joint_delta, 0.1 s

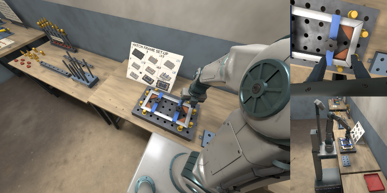R joints -79 8 -64 135 12 42 170, 367 104 191, 0 0 -100, 29 -96 -1, 52. Torso joints 546. Base. Head 26 56. Camera -13 182 725, 50 25 -83, 44 -90 0

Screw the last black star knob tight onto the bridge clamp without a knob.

R485471480503458509525500 B500500500
